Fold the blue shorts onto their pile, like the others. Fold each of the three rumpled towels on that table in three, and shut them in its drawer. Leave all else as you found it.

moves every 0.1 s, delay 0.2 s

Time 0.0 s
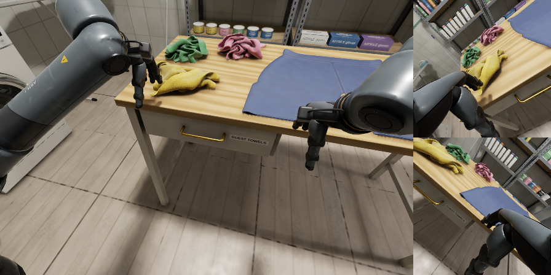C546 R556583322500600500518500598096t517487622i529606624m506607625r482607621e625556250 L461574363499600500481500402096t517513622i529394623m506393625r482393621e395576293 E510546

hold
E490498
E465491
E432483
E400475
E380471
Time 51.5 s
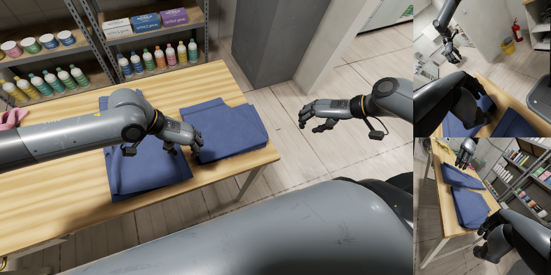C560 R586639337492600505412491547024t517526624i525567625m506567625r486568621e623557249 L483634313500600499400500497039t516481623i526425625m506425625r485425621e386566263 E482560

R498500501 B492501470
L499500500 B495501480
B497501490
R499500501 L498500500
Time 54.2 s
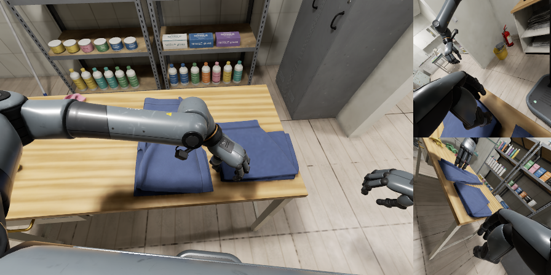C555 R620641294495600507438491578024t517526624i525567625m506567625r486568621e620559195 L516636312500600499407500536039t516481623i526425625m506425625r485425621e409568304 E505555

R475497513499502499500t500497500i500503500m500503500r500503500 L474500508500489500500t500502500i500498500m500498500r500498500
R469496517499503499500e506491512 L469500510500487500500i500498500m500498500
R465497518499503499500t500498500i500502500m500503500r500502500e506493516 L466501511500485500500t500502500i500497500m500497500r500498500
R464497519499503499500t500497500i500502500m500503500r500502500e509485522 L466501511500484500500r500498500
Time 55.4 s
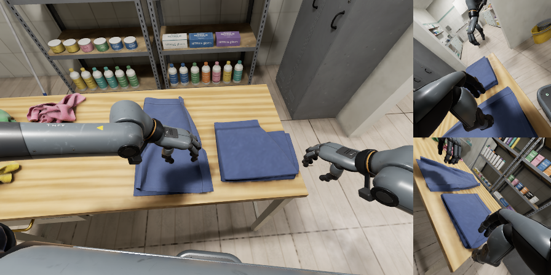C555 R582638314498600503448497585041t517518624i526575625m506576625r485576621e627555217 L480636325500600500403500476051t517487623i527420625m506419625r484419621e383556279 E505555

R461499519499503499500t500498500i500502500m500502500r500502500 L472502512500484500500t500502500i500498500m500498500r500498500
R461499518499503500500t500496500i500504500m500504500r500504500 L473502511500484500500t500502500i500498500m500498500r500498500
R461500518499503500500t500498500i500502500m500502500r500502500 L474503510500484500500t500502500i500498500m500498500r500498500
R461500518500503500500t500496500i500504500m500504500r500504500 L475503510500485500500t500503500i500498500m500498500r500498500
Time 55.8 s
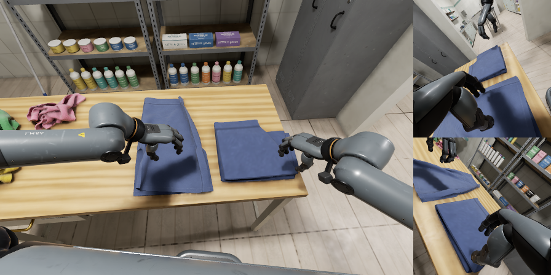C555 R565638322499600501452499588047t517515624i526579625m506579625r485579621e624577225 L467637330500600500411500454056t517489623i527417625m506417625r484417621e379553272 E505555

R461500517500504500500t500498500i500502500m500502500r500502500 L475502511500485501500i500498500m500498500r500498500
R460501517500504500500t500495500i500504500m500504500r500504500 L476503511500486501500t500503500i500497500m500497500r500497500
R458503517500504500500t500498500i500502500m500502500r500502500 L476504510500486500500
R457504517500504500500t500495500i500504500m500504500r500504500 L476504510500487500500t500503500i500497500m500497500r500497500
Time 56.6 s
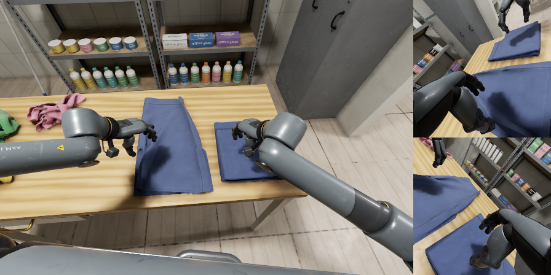C555 R529640338500600499462501592062t516508624i527586625m506586625r484586621e602603253 L445640340500600499440500420066t516495623i527412625m506412625r484412621e375550262 E505555

R457510517501504500500i500502500m500502500r500502500 L480507510501487500500
R459512516500504501500t500496500i500504500m500504500r500504500 L481508509500486500500t500503500i500497500m500497500r500498500
R460513516500503501500 L482508510500486500500r500498500
R462514516501503500500t501496500i500504500m500504500r500504500 L484508510500487500500t500503500i500497500m500497500r500497500
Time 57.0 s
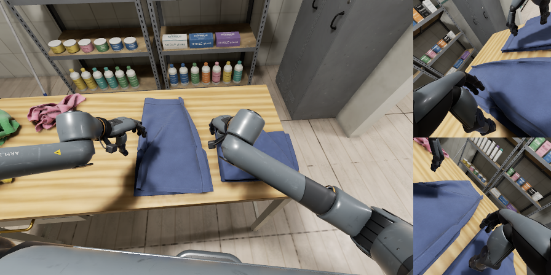C555 R510644345501600500468500595069t516504624i527589625m506590625r484590621e586609265 L436643344500600500458500409072t516497623i528409625m506409625r483409621e375552261 E505555

R464515515501504500500 L485509510500487501500
R467516515500504501500t500497500i500503500m500503500r500503500 L486510511500487501500i500498500m500498500r500498500
R471519514t500498500 L488512510500487500500
R476523513501501500500 L491513509500489500500
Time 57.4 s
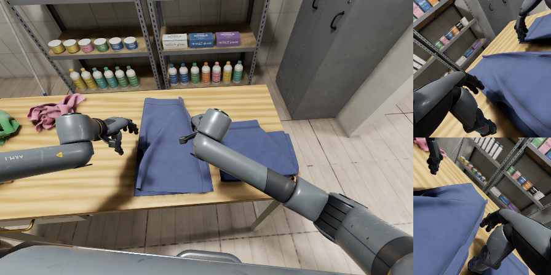C555 R493650353501600500473500596076t517500624i528593625m506593625r483593621e569610272 L429646349500600500478500402078t516500623i528406625m506406625r483406621e375556261 E505555

R481526511 L494514508500491501500t501501500
R487523507 L496512506501494501500
R493516505 L497509504501496500500
R497508502 L499504502
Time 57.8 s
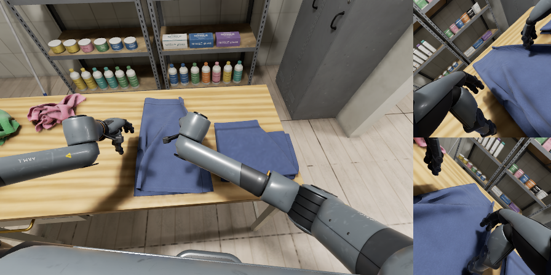C555 R482660358501600500475500597080t517498624i528595625m506595625r483595621e557609276 L424652353500600499495499400079t516501623i528405625m506405625r483405621e376563262 E505555

hold
L501500500500500500500
hold
L502500500
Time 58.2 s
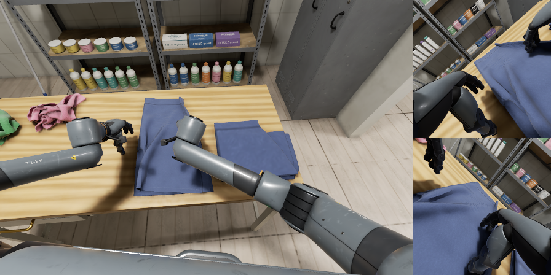C555 R480664360500600500475500597080t517498624i528595625m506595625r483595621e554609277 L424655354500600500499500400080t517502623i528405625m506405625r483405621e377566262 E505555

L510501502
R500501500 L518502503
L520505503
R501501500 L519507503
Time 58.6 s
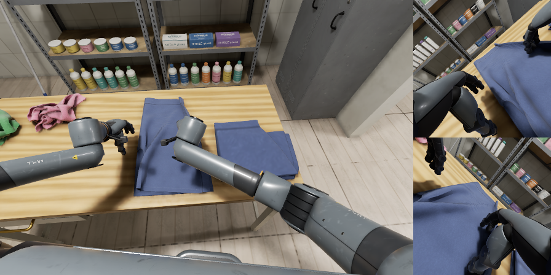C555 R480664360500600500475500597080t517498624i528595625m506595625r483595621e554609277 L426655355500600500499500400080t517502623i528405625m506405625r483405621e378568263 E505555

R501502500 L517509503
R501503500499500501500 L514510502e507512508
R501503500 L510511501
R501503500500500500500 L508512501
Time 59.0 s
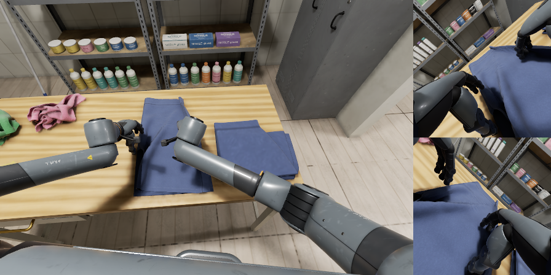C555 R480665360500600500475500597080t517498624i528595625m506595625r483595621e554609277 L433657356500600500499500400080t517502623i528405625m506405625r483405621e380574266 E505555

R501504500 L507516500
R501505500 L505517500
R501503500 L502510500
L501503500
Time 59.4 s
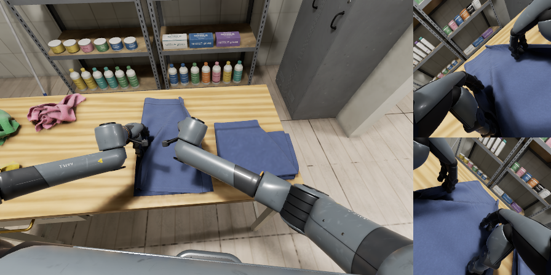C555 R480666360500600500475500597080t517498624i528595625m506595625r483595621e554609276 L437662356500600500499500400080t517502623i528405625m506405625r483405621e383579267 E505555

hold
hold
R505500500e506499501
R510500501
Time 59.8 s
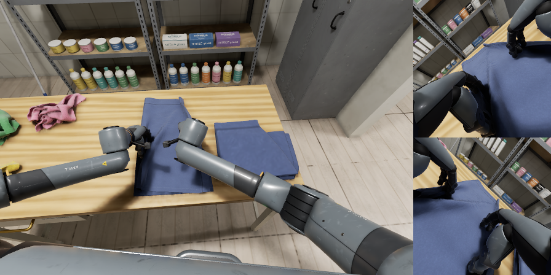C555 R480667360500600500475500597080t517498624i528595625m506595625r483595621e554609276 L438666356500600500499500400080t517502623i528405625m506405625r483405621e384582268 E505555

R513500501
R513500501
R513500501
R512500501
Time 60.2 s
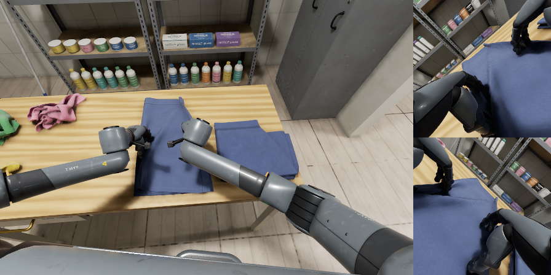C555 R485668360500600500475500597080t517498624i528595625m506595625r483595621e557609276 L438666356500600500499500400080t517502623i528405625m506405625r483405621e384582267 E505555

R512500501
R512500501
R512501500
R513500501
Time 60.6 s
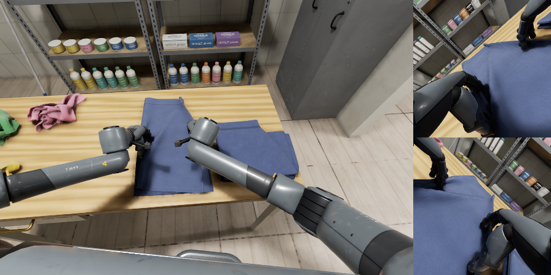C555 R490668360500600500475500597080t517498624i528595625m506595625r483595621e561610275 L438666356500600500499500400080t517502623i528405625m506405625r483405621e384582267 E505555

R512500501
R511500501 Lm500499500
R507500500
hold
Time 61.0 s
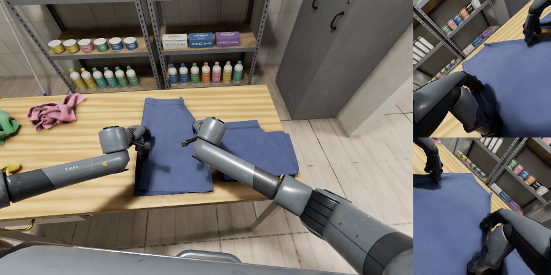C555 R495668361500600500475500597080t517499624i528595625m506595625r483595621e565610274 L438666356500600500499500400080t517502623i528405625m506405625r483405621e384582267 E505555

R501500500501500499500
Lm500501500
R500500500500500500500
hold
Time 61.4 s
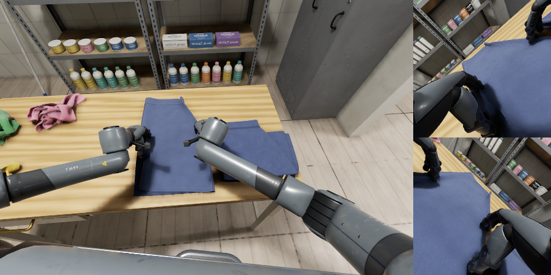C555 R496668361500600501475500597080t517499624i528595625m506595625r483595621e566610274 L438666356500600500499500400080t517502623i528405625m506404625r483405621e384582267 E505555

R500500500
R499497500500501500500 L501498500500499500500
R496493500499503500500 L503494501500497501500
R492492500499505500500 L505494501500496501500
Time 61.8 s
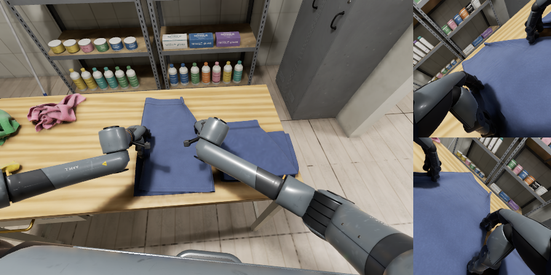C555 R496668361500600500475500597080t517499624i528595625m506595625r483595621e566610273 L438666356500600500499500400080t517502623i528405625m506405625r483405621e384582267 E505555

R489495499500505500500 L505497501
R488498499500505500500 L504500500500499500500
R486499499500506500500 L504501500500499500500
R488503499500505500500 L503503500
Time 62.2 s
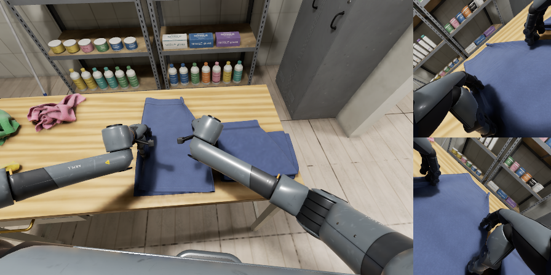C555 R493665361500600500482500598080t517499624i528595625m506595625r483595621e563611274 L440664357499600500503500400080t517502623i528405625m506405625r483405621e385582268 E505555

R492507499 L502505500
R496508499e498499502 L501505500
Lm500499500
hold
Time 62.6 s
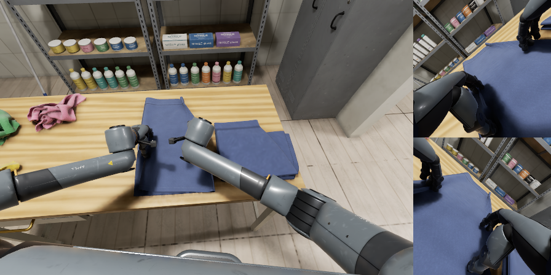C555 R489667360500600499487501599080t517499624i528595625m506595625r483595621e557611274 L441666357499600500504500400080t517502623i528405625m506405624r483405621e386584269 E505555

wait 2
R500501500
R500503500 L500502499
R500504500 L500503500
R500504500 L500503500m500501501
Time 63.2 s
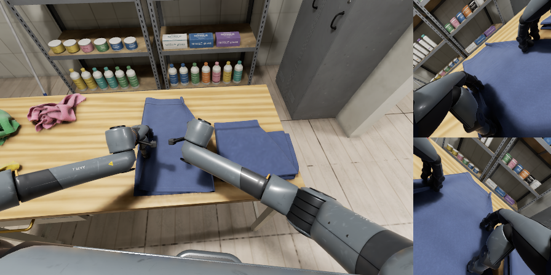C555 R488668360500600500487500599080t517499624i528595625m506595625r483595621e558610275 L441666357499600500504500400080t517502623i528405625m506404624r483405621e386584269 E505555

R500504500 L500503500
R500504500 L500503499t499500500
R500503500t500501500r500495500 L500503499t499498500m500501500r500504500
R500504500t500509501i500495501m500497500r501494500 L501502500t500491501i500503500m500503500r500505500
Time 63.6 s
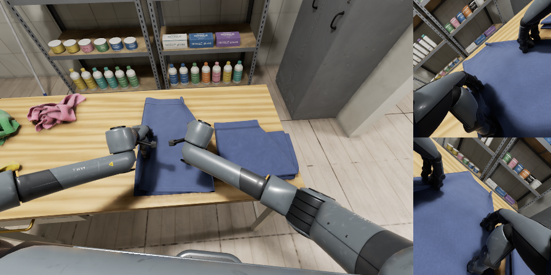C555 R488669360500600500487500599080t517499624i528595625m506595625r483595621e557610275 L441667357499600501504501400081t517502623i528405625m506404625r483405621e386585269 E505555

Rt500518501i499490501m500495500 L501502501t501483501i500507501m500504500
Rt501523500i499488501m500493500 L500503500t501480501i499510501m500506500
R501504500t501518500i499490500r500498500 L500503500t500486500r500503500
Rt501510499m500495500r500496500 L500504500t500495499i500505499m500505499r500504500
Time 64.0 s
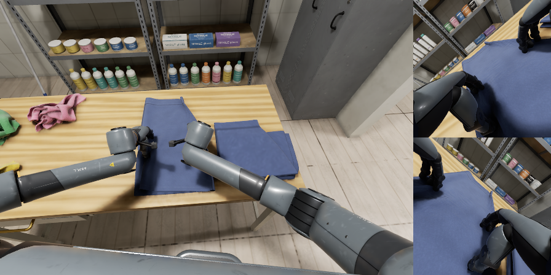C555 R488670361500600500487500599073t517503624i528592625m506593624r484590621e557611275 L441668357499600500504500400071t517495624i528408625m506406625r484409621e386585269 E505555

Ri500494499m500494500r501492500 Lt500500499i500504499m500505500r501506500
Rt500502499m500494500r501491500 L499504500m500505500r501507500
Rt500501499i500496499m500494500r501491500 L499504500i500503500m500505501r501507500
Ri500497500m500495500r501493500 Lt500501500m500505500
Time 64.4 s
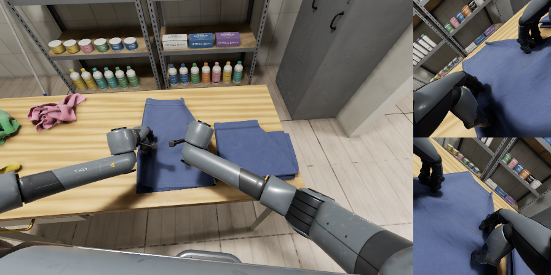C555 R488670361500600500487500599053t517516624i527584625m506587624r484586621e557610275 L441668357499600501504501400055t517484624i527414625m506410624r484413621e387586269 E505555

Rt500500499i500498500m500497500r500497500 Lt500501500m500503500r500502500
Rt500496500i500502500m500502500r500504500 L499505499t500505500i500499500m500501500r500497500
Rt500491500i501507500m500506500r499510500 Lt500509500i500496500m500498500r499492500
Rt500490500i501508500m500507500r499511500 Lt500510500i500495500m500497500r499491500
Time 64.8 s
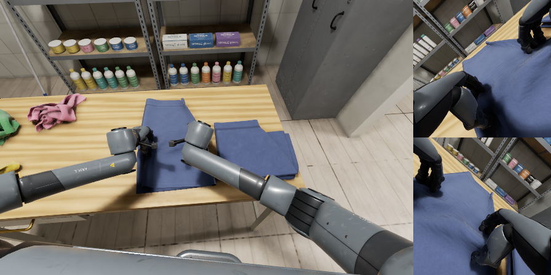C555 R488670361500600500487500599050t517515623i527581625m506582624r485577621e557610275 L441668357499600501504501400054t517485624i527416625m506414624r484420621e387586269 E505555

Rt500489500i501508500m500507500r499510499 Lt500509500i501495500m500497500
Rt500492500i501506500r499507499 Lt500507500i500495500
Rt500494501m500504501r500504499
R500504501i500504500r500499500 Lt499504500m500499501
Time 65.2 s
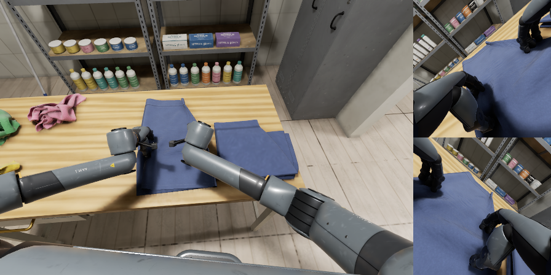C555 R488670361500600500487500599065t517507623i527587625m506588624r484588621e557611275 L441668357499600501504501400065t517494624i527413625m506411624r484412621e387586269 E505555

Rt500504500i500499500m500500501r501493500 Lt500498500i500500499m500501501r500505500
Rt501514500i500494500m500496500 Lt500487500i500505500m500504500
R500505500t501525498i499487500m500493499 L499505500t501477499i499511500m500506500
Rt502532496i499483500m500490499 Lt501472497i499514500m500509499r500503500
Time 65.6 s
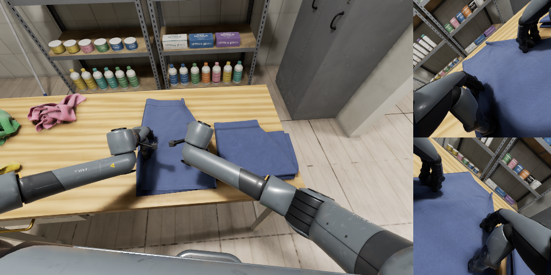C555 R488670361500600500487500599072t517502624i528591625m506590625r484590621e556611275 L441668357499600501504501400070t517497624i527411625m506411624r484412621e387586269 E505555

Rt502529495i499484499m500490499r500496500 Lt502474496i499516499m500511499r500505500
Rt501518496i499487498m500490499r501491500 Lt501485497i499513498m500511499r501509500
Rt500505499m500493500 Lt500495499i499508499r501507500
Rt499491502i500499500m500499501r500497500 L499505499t499508502i501500500m500501501r500502500
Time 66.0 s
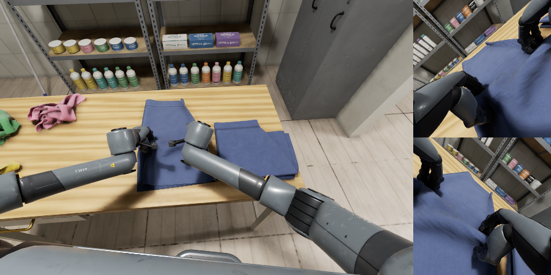C555 R488670361500600500487500599033t518530621i526577625m506581624r484584621e556611275 L441668358499600501504501400036t518472622i526422625m506418624r484417621e387586269 E505555

Rt499481503i501507501m500504501r500502500 Lt499517503i501493501m500497501r500497500
Rt499478503i501509501m500505501r500504500 Lt499519502i501492501m500495501r500496500
R501504500t499480502i501509501m500505501 Lt499518501i501491501m500495501r500496500
Rt499484501i501508500 Lt499514500i501492500m500496501r500498500
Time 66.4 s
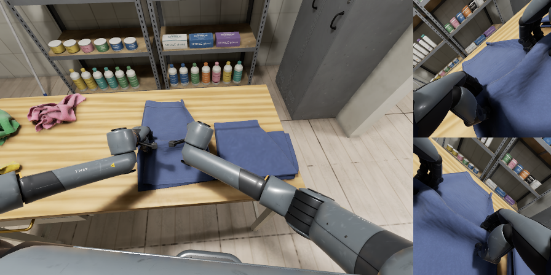C555 R488670361500600500487499599029t517529622i526573624m506577624r485578621e556611275 L441668358499600501504501400031t518473622i526427624m506423624r485422621e387586269 E505555

Rt500488501m500503501 Lt499511500i501493500
Rt500492500i500505500 L499505500
Rt500504500i500499500m500501500r500495500 Lt500498500i500500501m500499500r500504500
Rt501516499i499494500m500497500 Lt501488500i500505500m500502500r500505500
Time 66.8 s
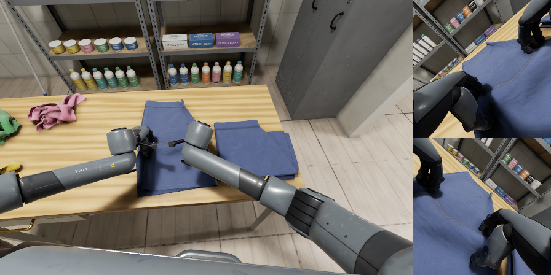C555 R488670361500600500487500599055t516510624i527581624m506581624r484581621e556611275 L441668358499600501504501400054t517490623i527419624m506419624r484419621e387586269 E505555

Rt502527497i499487499m500494499 Lt501478498i499510499m500504499
Rt503533493i499483498m500491499 Lt502471495i499515498m500507499
Rt502528492i499484497m500491498r500496500 Lt502471493i499516497m500509499r500503500
Rt501514496i499489498m500492499r501493500 Lt502482495i499512498m500508499r500505500
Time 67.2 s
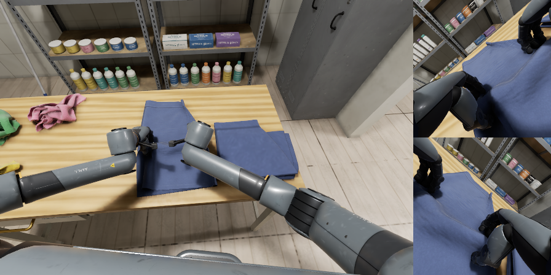C555 R488670361500600500487500599043t517519623i526577624m506579624r485576621e556611275 L441668358499600501504501400046t517483623i526422624m506420624r485423621e387586269 E505555

Rt500502500i500494499m500494500r501492500 Lt501492498i499509499m500508500r501508500
R501504499t499495503i500498501r501493500 Lt500501502i500505500r501507500
Rt499493503m500498501r500495500 L499505498t499505503i500503500m500503501r501506500
R501505499t499493503i500500501r500496500 Lt499506503i500502500m500502501r500505500
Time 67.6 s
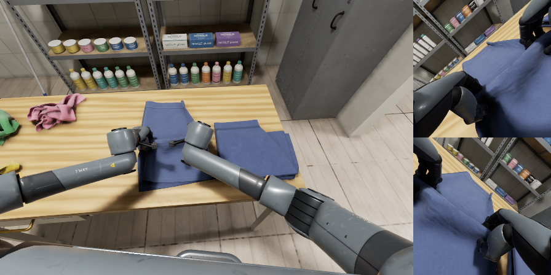C555 R488670361500600500487500599010t518541618i525565623m506569623r485570621e556611275 L441668357499600501504501400012t519460618i525433623m506429623r485428621e387586268 E505555

Rt499494502 Lr500503500
Rt499493502i500502501m500500501r500501500 Lt499506502i500500501m500500501r500500499
Ri500503501m500502501r500501500 Lt499506502i500497501m500498501r500500499
Rt500499501i500501501m500501501r500499500 Lt499502501i500499501m500500501r500502500
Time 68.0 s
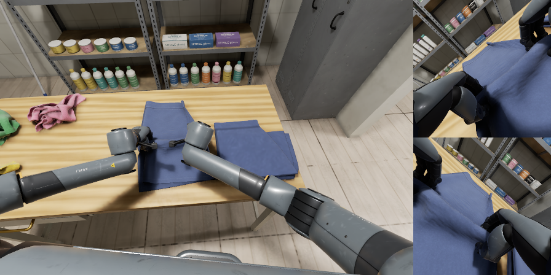C555 R488670361500600501487499599016t517534621i525565624m506568624r486565621e556611275 L441668358499600501504501400016t518465622i525434624m506432624r486434621e387586269 E505555

Rt500504500i500498500m500499500 Lt500496499i500502500m500502500
Rt501506499i500497499 L499506499t500496499m500502500
R501505500t501512497i499493498m500496499r500498500 Lt500491498i500505499m500503499r500502500
Rt502515495i499491497m500495498 L499505499t501487496i499508498m500505499
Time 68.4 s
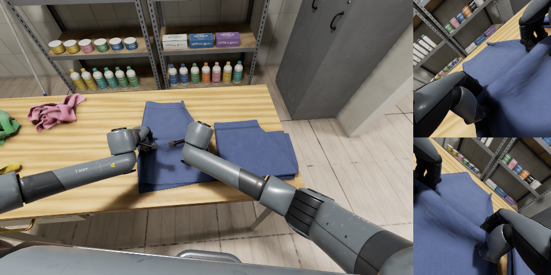C555 R488670361500600501487499599019t517532622i525566624m506569624r486565621e556611275 L441668358499600501504501400018t517467622i525433624m506432624r486435621e387586269 E505555

Rt502520492i499487496m500493498 Lt502480492i499512496m500507498
Rt502519492i499487496m500493498r500498500 Lt502479491i499514496m500508498r500502500
hold
R501505500i499487496r500498500 Li499513496r500502500
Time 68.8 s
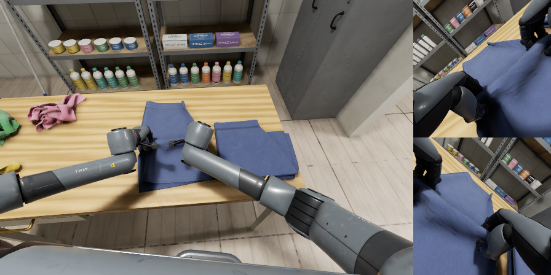C555 R488670361500600500487500599006t518541620i525562623m506565623r486563621e556611275 L441668358499600501504501400009t518461621i525435624m506434624r486437621e387586269 E505555

Rt502518492m500494499r500498500 Lt502483492m500507498r500502500
Ri499486496r500498500 L499506499t502482492i499514495r500503500
R501505499r500498500
Rt502519491m500493498r500497500 Lm500507498
Ri499485495
Rt503520491 L499505498
Rm500493498
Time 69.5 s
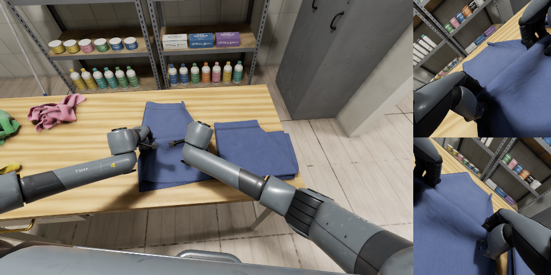C555 R488670361500600501487499599004t518541621i525561624m506563623r486560621e556611275 L441668358499600501504501400004t518457620i525437624m506436624r486439622e387586269 E505555

Rr500498500 Lm500508498
hold
Rt502521491i499485495 Lr500502499
Rm500493497 Lt502481491i499515495
Ri499484494r500498499
Rt503521490m500492497
Lm500508497
Lr500502500
R501504499 L499504499
R501498499 L499499499
R502491499 L499491499498499499500
R501481500 L499481499
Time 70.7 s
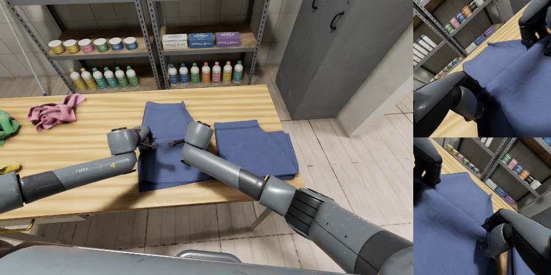C555 R488670361500600500487500599004t518541621i525561624m506562624r486558621e556611275 L441668358499600501504501400004t518457620i525437624m506437624r486440621e387586269 E505555

R501471500 L499471499
R502464500e509492510 L500465500
R502461500499501499500r500499500e513486516 L500461501
R502460501e513484518 L500460501
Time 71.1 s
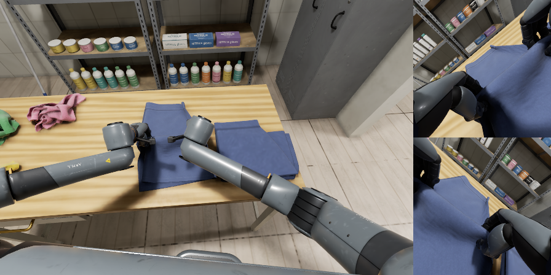C555 R488662360500600500487500599003t518541621i525561624m506562624r486558621e558610275 L441661356500600499504499400003t518457620i525438624m506438624r486441621e384581268 E505555

R501459501e510486515 L500459502
R501458501 L500458502
R501458502 L500458502
R502458502 L500459502
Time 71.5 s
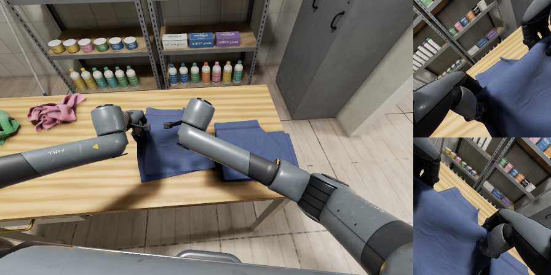C555 R488645360500600499488501599004t518541621i525561624m506562624r487557621e563604281 L441643357500600499504499400003t518457620i525438624m506438624r486441621e381571268 E505555

R502460502 L500460503
R502462503t502522490 L500461504
R503463504 L501463505e499478504
R505464505 L502464506e500481505
